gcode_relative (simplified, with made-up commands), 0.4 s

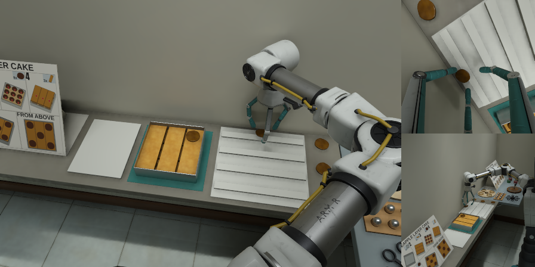R 669 -333 852, 1 -1 -100, -46 89 -1, 65, tips 0 -39 199, 34 20 199, -34 19 199. Base. Camera 8 -210 1610, 64 9 -77, 11 -99 -2

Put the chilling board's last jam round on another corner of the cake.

G91 G1 X1.3 Y0.1 Z-26.3 A0.3 B-0.4 C0.0 S65.8
